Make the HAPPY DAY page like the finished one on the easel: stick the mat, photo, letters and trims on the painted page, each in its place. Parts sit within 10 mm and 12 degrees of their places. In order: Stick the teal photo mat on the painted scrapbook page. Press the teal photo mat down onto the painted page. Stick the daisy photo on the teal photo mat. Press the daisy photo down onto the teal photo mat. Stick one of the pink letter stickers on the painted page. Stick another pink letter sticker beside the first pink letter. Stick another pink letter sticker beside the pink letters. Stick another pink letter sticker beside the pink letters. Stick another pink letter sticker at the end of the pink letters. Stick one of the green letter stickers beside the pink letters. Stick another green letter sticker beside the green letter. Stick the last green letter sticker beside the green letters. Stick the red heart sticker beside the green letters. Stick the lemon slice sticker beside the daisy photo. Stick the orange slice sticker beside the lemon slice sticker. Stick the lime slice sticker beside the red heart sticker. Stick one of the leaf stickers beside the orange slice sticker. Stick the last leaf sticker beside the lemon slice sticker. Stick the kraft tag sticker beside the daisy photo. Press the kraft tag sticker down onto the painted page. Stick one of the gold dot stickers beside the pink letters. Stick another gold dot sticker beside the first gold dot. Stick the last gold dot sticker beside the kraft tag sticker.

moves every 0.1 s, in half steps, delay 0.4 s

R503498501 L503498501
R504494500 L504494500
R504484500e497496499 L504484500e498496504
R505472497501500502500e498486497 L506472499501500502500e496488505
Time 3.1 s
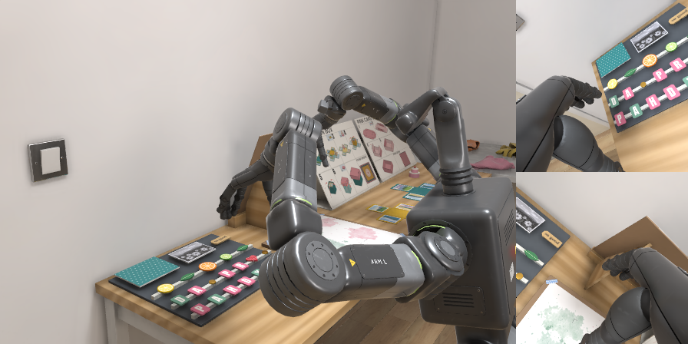C515 R538582587500600500416500555096t515488623i521606624m504606625r487607622l472604602e618560619 L501588491500600500584500445096t515512623i521394624m504394625r487393622l472396602e519578408

R505462497e501474495 L506462499e499478505
R506454499e503466493 L506454499e500468504
R504448500e504460491 L503448498e501460506
R503440501e504454488 L503440501e502454508
R503446501e504456488 L503446501e502458508
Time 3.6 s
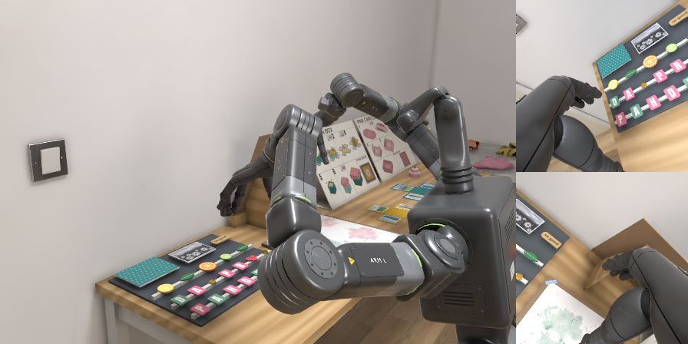C515 R538578587500600500416500555096t515488623i521606624m504606625r487607622l472604602e618557618 L502585491500600500584500445096t515512623i521394624m504394625r487393622l472396602e519576409

R503456501e506462491 L503454501e503462505
R503462501e506464494 L501460502e505466501
R503456501e506458491 L503454501501500502500e505460501
R503454501e506456491 L503454501e505458501
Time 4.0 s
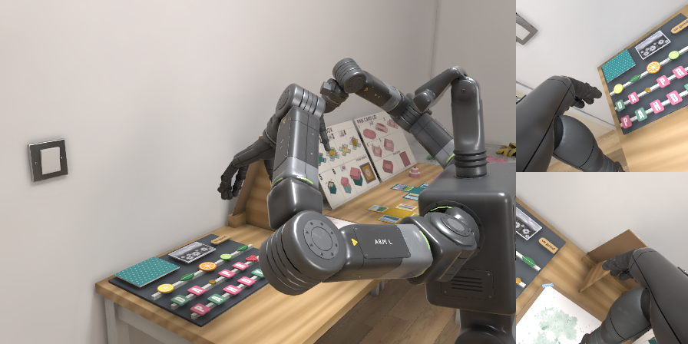C515 R539567586500600500416500555096t515488623i521606624m504606625r487607622l472604602e619549616 L502574490500600501584500445096t515512623i521394624m504394625r487393622l472396602e519567410

R503452501e506456491 L503452501e505456501
R503452501e506456491 L501452502e505456504
R501458502e505458492 L501456502e504460502
R501454502e505456492 L503454501e502460503
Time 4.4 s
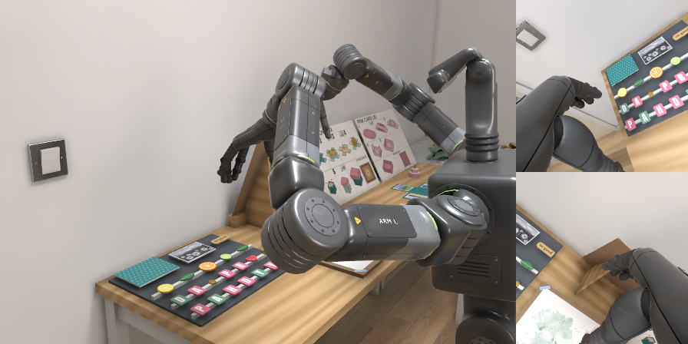C515 R539559586500600500416500555096t515488623i521606624m504606625r487607622l472604602e620541614 L502566490500600501584501445096t515512623i521394624m504394625r487393622l472396602e520560411

R501450502e505454492 L503450501e504456502
R503450501e505454492 L503452501e504454502
R503456501e504456495 L503454501e502458503
R503456501e504456495 L503454501e502458503
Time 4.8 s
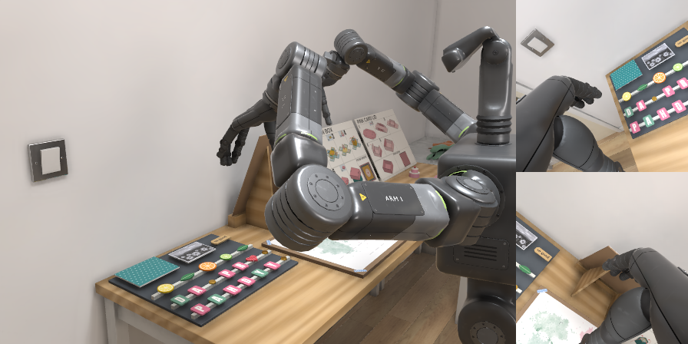C515 R539550587500600500416500555096t515488623i521606624m504606625r487607622l472604602e621532612 L502557490500600501584501445096t515512623i521394624m504394625r487393622l472396602e521551411

R501450502e503452493 L501450502499500498500e501456506
R501452502e501454495 L501452502e501458506
R503452501e501456495 L501452502e500460507
R503458501e501460497 L503456501e500464504
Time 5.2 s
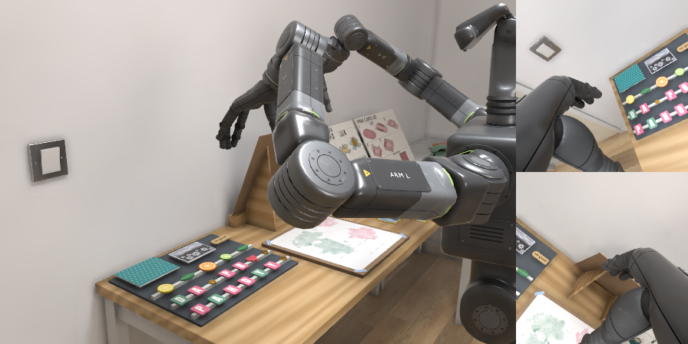C515 R539541587500600500416500555096t515488623i521606624m504606625r487607622l472604602e622523611 L502548490500600501584501445096t515512623i521394624m504394625r487393622l472396602e522543412

R503458501e501458497 L503456501e500464504
R501454502e501456497 L503454501e499462505
R501454502e499458498 L503454501e497464507
R503460501e500460500 L503458501e497466507
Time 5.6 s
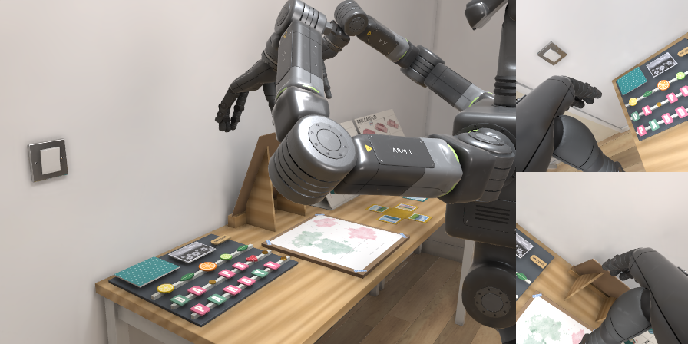C515 R538532587500600500416500555096t515488623i521606624m504606625r487607622l472604602e622514610 L502539491500600500584500446096t515512623i521394624m504394625r487393622l472396602e522535413

R504468500e501466502 L503468501e498472504
R504478502e499478503 L503478501e497486507
Le495500508
R504496500499500498500
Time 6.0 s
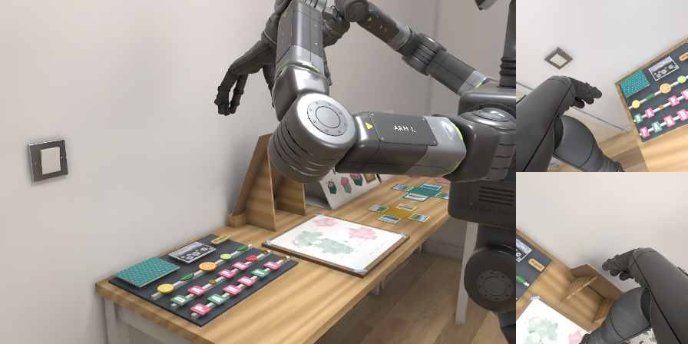C515 R538524587500600500416500555096t515488623i521606624m504606625r487607622l472604602e622506610 L501530491500600500584500446096t515512623i521394624m504394625r487393622l472396602e521528414

R504498500
hold
hold
hold
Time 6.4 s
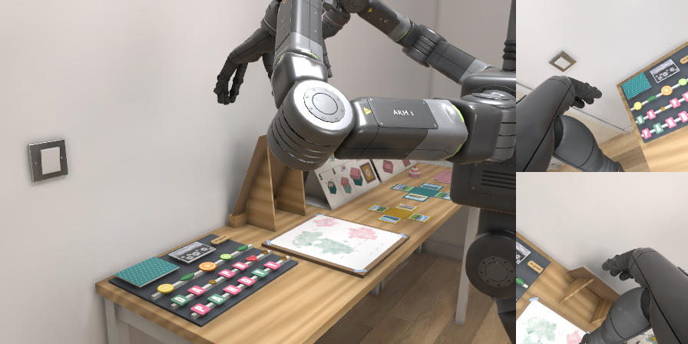C515 R538520587500600500416500555096t515488623i521606624m504606625r487607622l472604602e622503610 L501527491500600500584500446096t515512623i521394624m504394625r487393622l472396602e521527415

B500501502
B502504510
B504508522
B505513535
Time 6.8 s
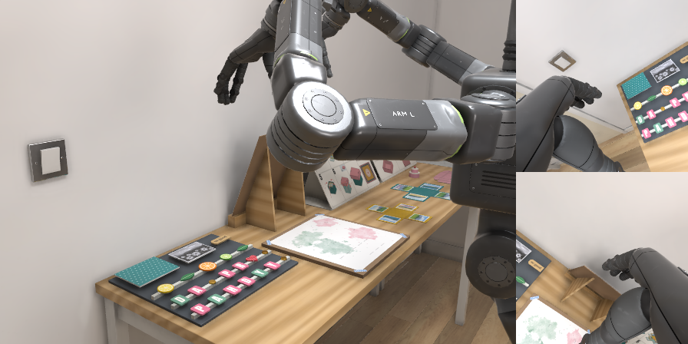C515 R538520587501600500416501554096t515488623i521606624m504606625r487607622l472604602e622503610 L501527491500600500584500446096t515512623i521394624m504394625r487393622l472396602e521527415

B506518546
B508522556
B509525564
L501498495500500500500 B509528569
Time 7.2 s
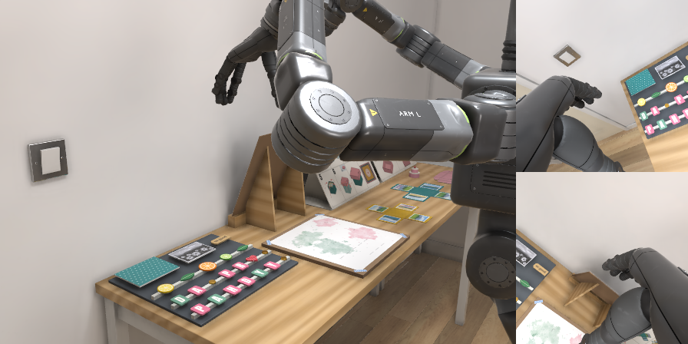C515 R528521578500600500412501548096t515488623i521606624m504606625r487607622l472604602e612503607 L499527479500600500588500452096t515512623i521394624m504394625r487393622l472396602e523527407

B510529574
B510530578
B510530577
B510530575
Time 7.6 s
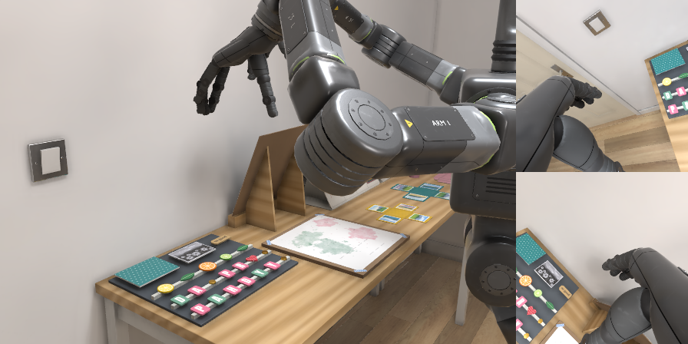C515 R507521553501600500405501532096t515488623i521606624m504606625r487607622l472604602e583503595 L495527450500600500595500468096t515512623i521394624m504394625r487393622l472396602e532527382

B510528572
B509525566
L503496505 B508522557
B507519549
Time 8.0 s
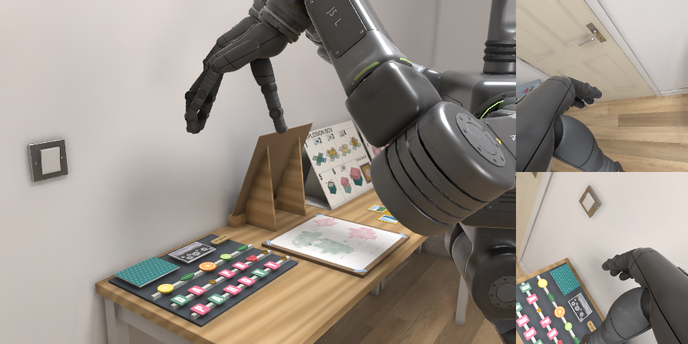C515 R486520514501600500400501510096t515488623i521606624m504606625r487607622l472604602e550503573 L498527411500600500600500490096t515512623i521394624m504394625r487393622l472396602e550527353

R504498507498500501500 B505515538
R503498505 B504510526
B502505514
hold
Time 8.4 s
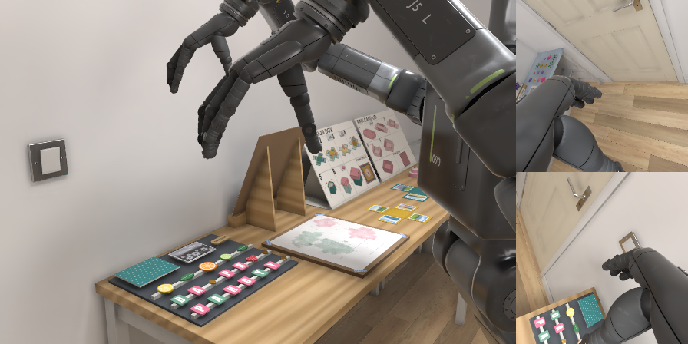C515 R476520481501600501400501492096t515488623i521606624m504606625r487607622l472604602e529503551 L507527383500600500600500508096t515512623i521394624m504394625r487393622l472396602e568526335

hold
hold
hold
hold
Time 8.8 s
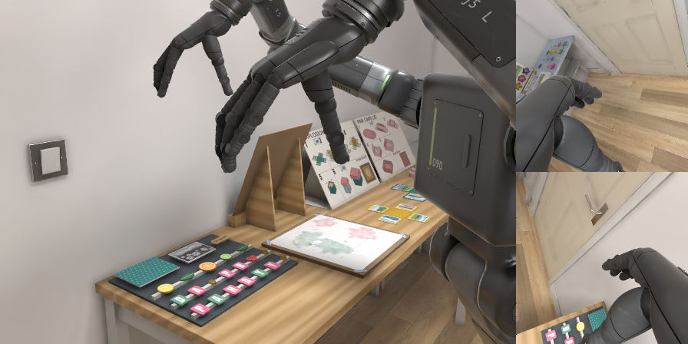C515 R475520471500600500401500486096t515488623i521606624m504606625r487607622l472604602e524503545 L510527375500600500599500514096t515512623i521394624m504394625r487393622l472396602e574526331

R502498499 L502498499
R503498501497500499500
R503500498495500499500
R506502491489502497500
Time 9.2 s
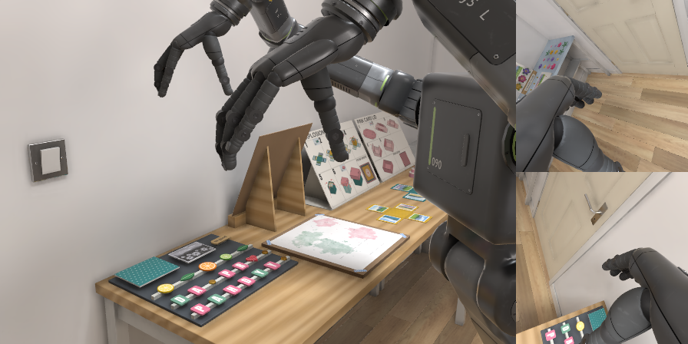C515 R475520472500600500401500487096t515488623i521606624m504606625r487607622l472604602e524503544 L510527375500600500599500513096t515512623i521394624m504394625r487393622l472396602e574526331

R510506482484504493500e501500502
R514508473478504490500e503498505
R516508465471506487500e502502508
R519508458465508484500e500508507
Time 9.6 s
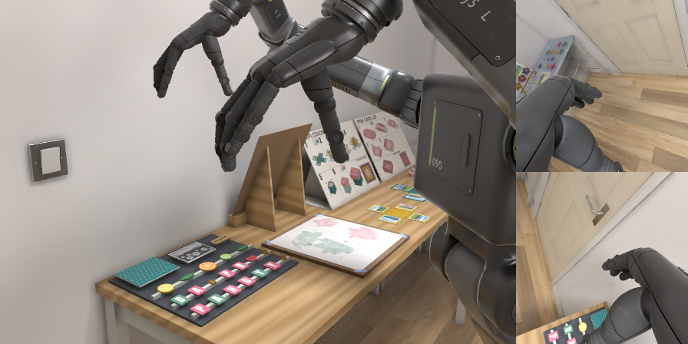C515 R475521471501600497401501487096t515488623i521606624m504606625r487607622l472604602e524504544 L510527375500600500599500513096t515512623i521394624m504394625r487393622l472396602e574526331

R523508453457512479500e501508509
R525504449453514473500e502508511
R529498445447516467500e502508511
R533494442444520462500e500512512
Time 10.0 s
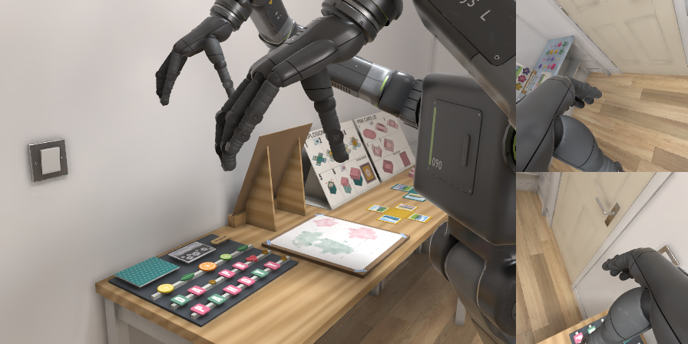C515 R478523463509597478401507490096t515488623i521606624m504606625r487607622l472604602e524504545 L510527375500600500599500513096t515512623i521394624m504394625r487393622l472396602e574526331

R536488440440524455500e501514513
R537480442436526445500e501514513
R533470447435528436500e502514515
R527460453433532428500e502514515
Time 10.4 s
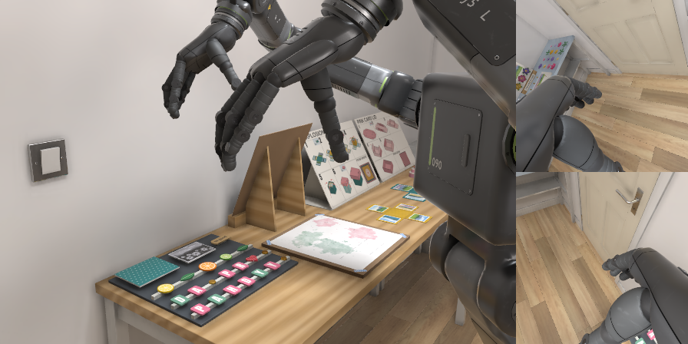C515 R484523450524580445403526496096t515488623i521606624m504606625r487607622l472604602e524506548 L510527375500600500599500513096t515512623i521394624m504394625r487393622l472396602e574526331

R522454459432536420500e503516517
R511450468433538410500e503518517
R497446480433538402500e503518517
R485446491434538395500e504518518
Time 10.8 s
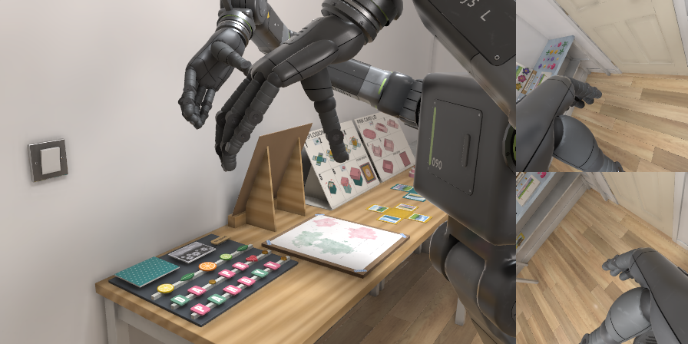C515 R490516438534536413421561494096t515488623i521606624m504606625r487607622l472604602e525508550 L510527375500600500599500513096t515512623i521394624m504394625r487393622l472396602e574526331

R472450503431538387500e504520518
R454458516432538380500e506520522
R441470529431538376500
R431486540432538373500
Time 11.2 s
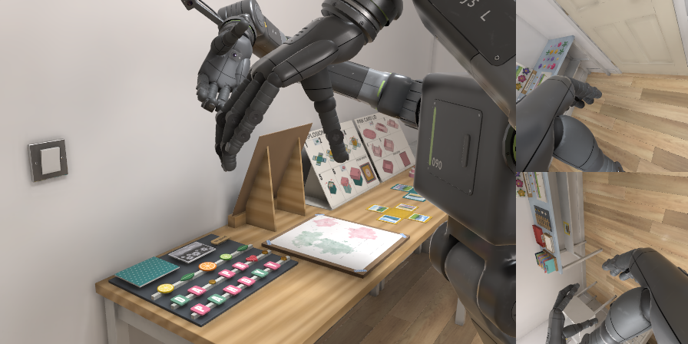C515 R490503432512476404469591473096t515488623i521606624m504606625r487607622l472604602e525511554 L510527375500600500599500513096t515512623i521394624m504394625r487393622l472396602e574526331

R425506550430536369500
R422524560428536371500
R421544567427538373500
R427562573427540376500e508516516
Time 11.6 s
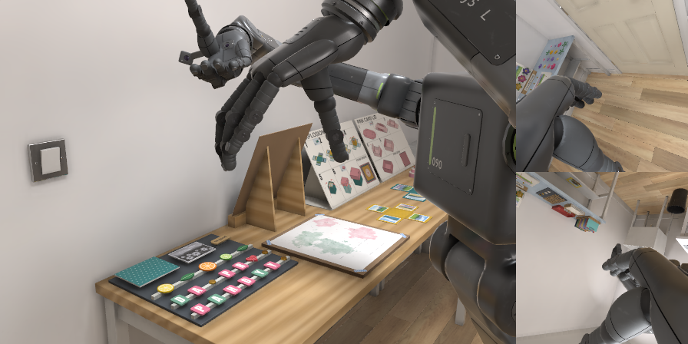C515 R476496437454449428528569433096t515488623i521606624m504606625r487607622l472604602e527515557 L510527375500600500599500513096t515512623i521394624m504394625r487393622l472396602e574526331

R433580578423542378500e510518520
R444592581422546384500e510518520
R457604583423550390500e508512514
R470612582425554396500e509512515
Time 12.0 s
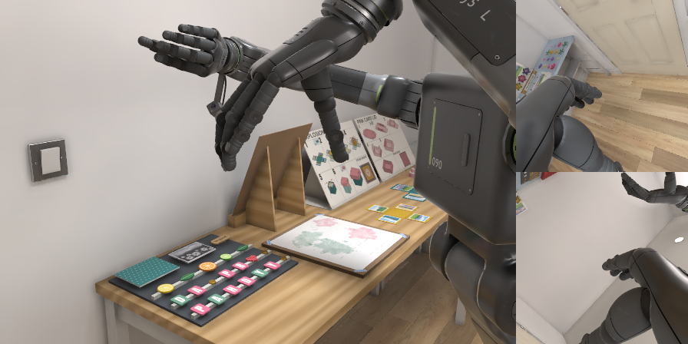C515 R459506451407486465536495407096t515488623i521606624m504606625r487607622l472604602e528518561 L510527375500600500599500513096t515512623i521394624m504394625r487393622l472396602e574526331

R484618582429558403500e509514515
R499616583434562411500e508514514
R511616583439566420500e508514514
R522620585445572426500e508514514
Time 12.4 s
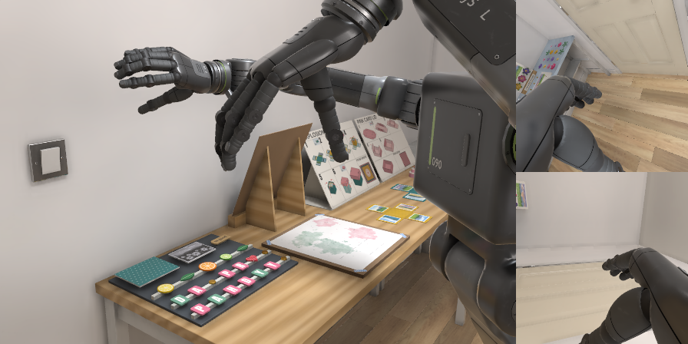C515 R449532470416554488470437429096t515488623i521606624m504606625r487607622l472604602e530521564 L510527375500600500599500513096t515512623i521394624m504394625r487393622l472396602e574527331

R532614583455572434500e507514512
R540606581466570441500e506514510
R543596579478568448500e503510505
R544582572488560458500
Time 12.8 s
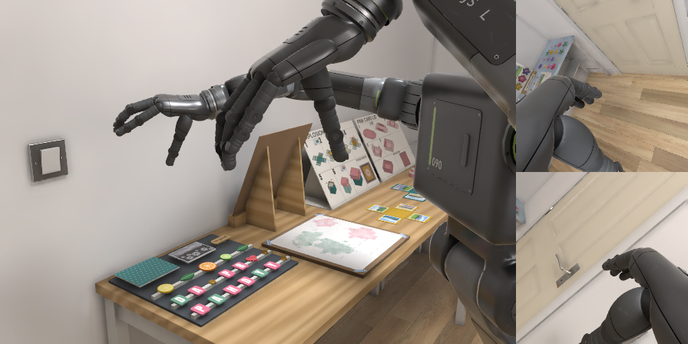C515 R451554484447584490420446474096t515488623i521606624m504606625r487607622l472604602e532524567 L510527375500600500599500513096t515512623i521394624m504394625r487393622l472396602e574526331

R545568566495554465500
R545558559500546469500
R543548551503540475500
R539538544505534478500
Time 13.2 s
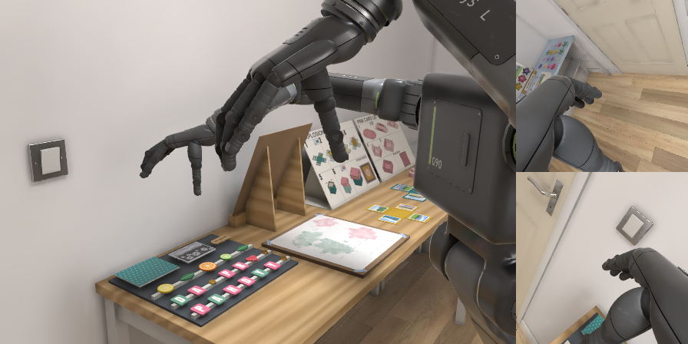C515 R460574500475596491405478523096t515488623i521606624m504606625r487607622l472604602e533527569 L510527375500600500599500513096t515512623i521394624m504394625r487393622l472396602e574527331

R535530537506528482500
R530522531505522485500
R526518524503518489500
R519512516503512493500
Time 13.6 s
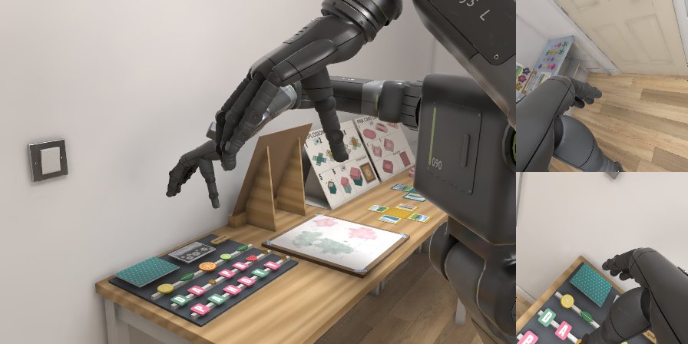C515 R469585510491600496413494549096t515488623i521606624m504606625r487607622l472604602e533530569 L510527375500600500599500513096t515512623i521394624m504394625r487393622l472396602e574526331

R511506510502506496500
hold
hold
R502496499500500500500
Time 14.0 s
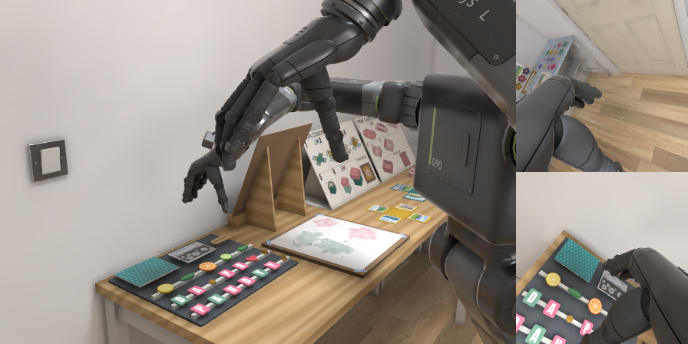C515 R475589515499600499420500560096t515488623i521606624m504606625r487607622l472604602e533531570 L510527375500600500599500513096t515512623i521394624m504394625r487393622l472396602e574526331

hold
hold
Rt500496499i500505498m500502499r500501500
Rt500488495i500513493m500509495r500506497l500502499
Rt499482489i500518489m500513491r500514492l499509494
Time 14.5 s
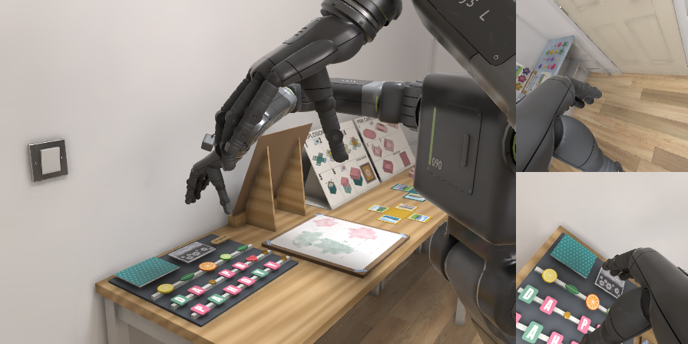C515 R475589516500600500421500561096t515488623i521606624m504606625r487607622l472604602e533531569 L510527375500600500599500513096t515512623i521394624m504394625r487393622l472396602e574526331

Rt501481486i500519485m500520485r500516489l499513490
Rt504486488i500515487r500517487l498518483
Rt501493493i500504494m500511492r500510491l498513487
Rt499497497i500503496r500507493
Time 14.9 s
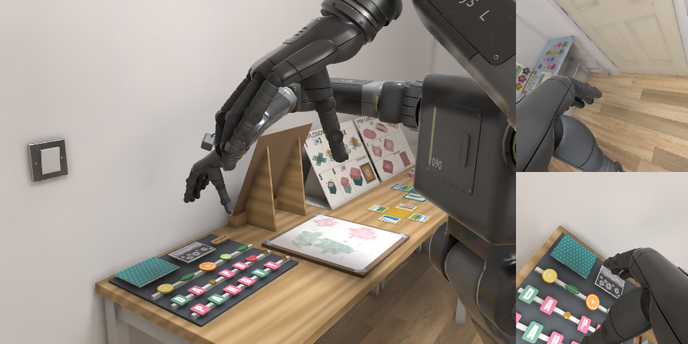C515 R475589516500600500421500561096t515477619i521615620m504614621r487613619l472607601e533531569 L510527375500600500599500513096t515512623i521394624m504394625r487393622l472396602e574526331

Ri500502498r500503497l499503497
R501500502t499503502i500496503m500496503r500496503l502496504
R494502506t500509507i500489509m500490508r500490509l503491509
R486506511t500512510i500488510m500488510r500489509l502489511
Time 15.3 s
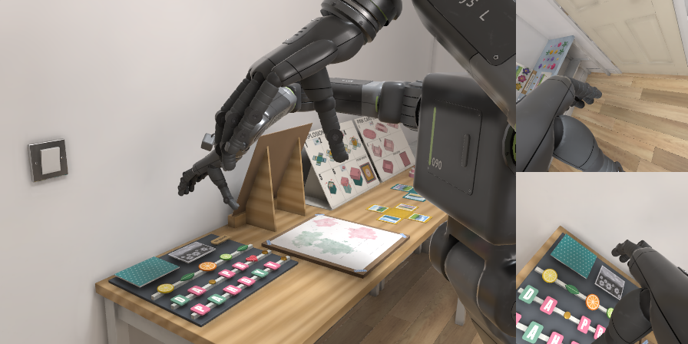C515 R475589516500600500421500561096t516464607i521628609m504630609r487629605l469624585e533531569 L510527375500600500599500513096t515512623i521394624m504394625r487393622l472396602e574526331

R470512520t500510508i500488509m500488509r500489509l500495505
R455520530t500508505i500494504m500495504r500495504l499496503
R437532539i500495503m500494504r500495503
R423542547t500505502r500496502
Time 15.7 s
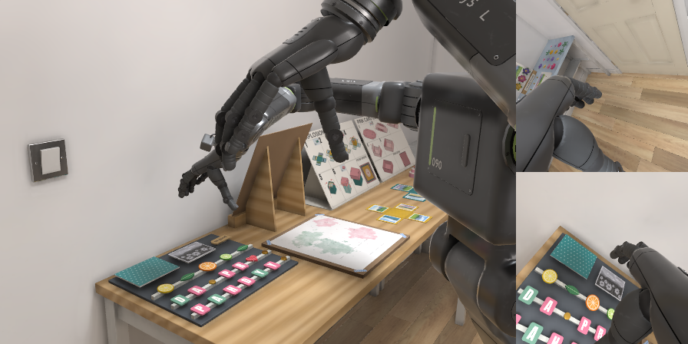C515 R473590516500600500421500561096t515471613i521620616m504622616r487622612l472614595e533531569 L510527375500600500599500513096t515512623i521394624m504394625r487393622l472396602e574526331

R415550549t500502502i500496502m500497501
R412558551t500508502i500491503m500494501
R414564550t500498499i500500499m500499500
R418570550t499500500i500503499m500501500e473532460
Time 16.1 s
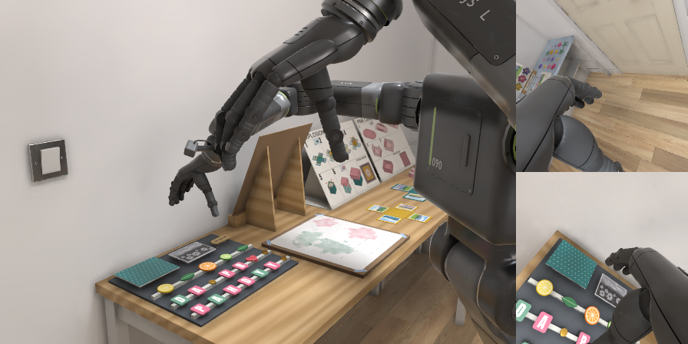C515 R462596523501600500421501561096t515480618i521613620m504614622r487614617l471610598e532534568 L510527375500600500599500513096t515512623i521394624m504394625r487393622l472396602e574526331

R425580546t500497500e470538450
R432588539e469546442
R446594531501502502500
R459594525
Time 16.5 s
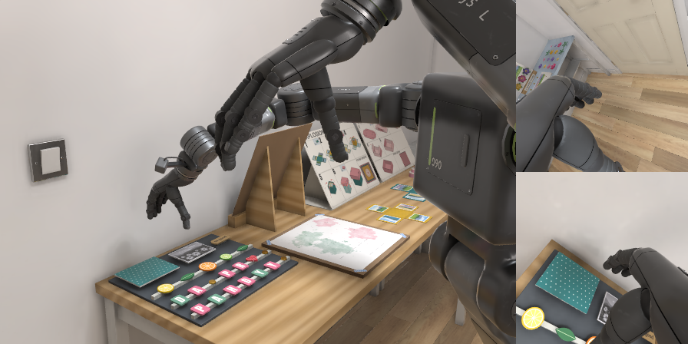C515 R444609533501600500421501561096t515482619i521610621m504611622r487613618l471610598e528540562 L510527375500600500599500513096t515512623i521394624m504394625r487393622l472396602e574526331

R474584516
R488568507
R497546502
R500528500
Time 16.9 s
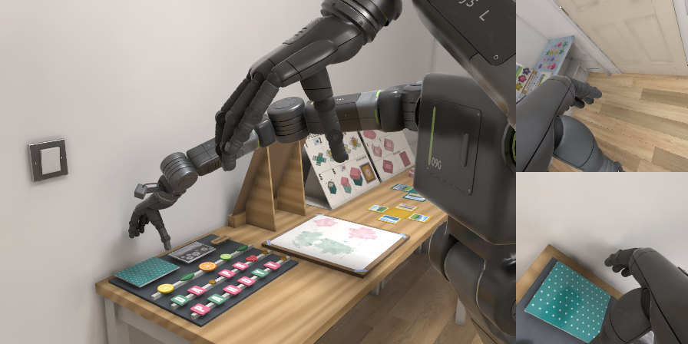C515 R433627540501600500421501561096t515482620i521612621m504613622r487613618l471610598e522550550 L510527375500600500599500513096t515512623i521394624m504394625r487393622l472396602e574526331

R502512499
hold
hold
hold
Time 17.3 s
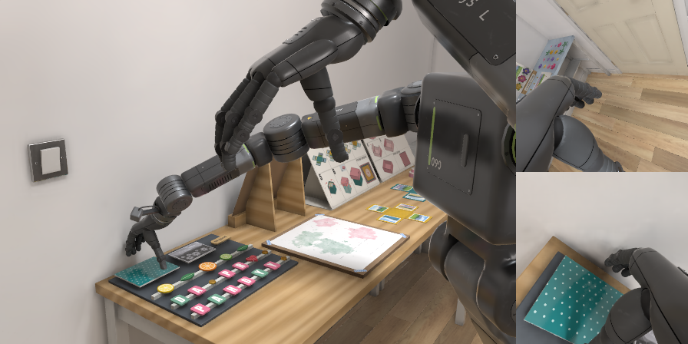C515 R431638541501600500421500561096t515482620i521612621m504613622r487613618l471610598e521557543 L510527375500600500599500513096t515512623i521394624m504394625r487393622l472396602e574526331

hold
hold
R503496501
hold
R504496502
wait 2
Rt500501500i500498501l500499501
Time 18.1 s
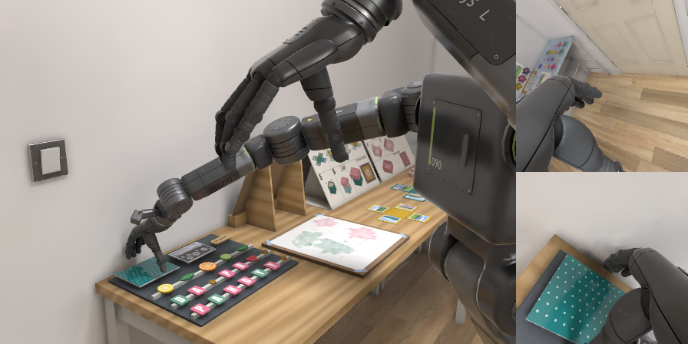C515 R431638541500600500421500561096t515482620i521612621m504613622r487613618l471610598e521558543 L510527375500600500599500513096t515512623i521394624m504394625r487393622l472396602e574526331

R500508500t500507503i500493504m500495503r500496503l500495504
R500520500
R501528497i500494503m500495503r500495503
R502526499t500504502i500496502m500495502r500493501l501495503
R500516500t500503501i500497501m500494500r500493501
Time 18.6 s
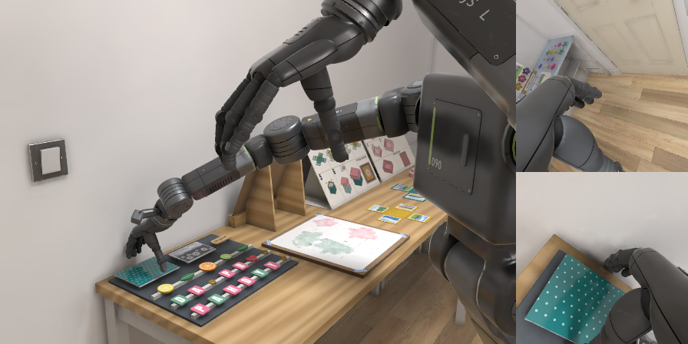C515 R431638541500600500421500561096t515482620i521611621m504612622r487613618l471610598e521558543 L510527375500600500599500513096t515512623i521394624m504394625r487393622l472396602e574526331

Rt500503501i500497501m500495500r500495500
Rt500499500i500501500m500496500r500495500l500497502
Rt500504501i500499500m500499500l500496502
Rt500509503i500497501r500499500
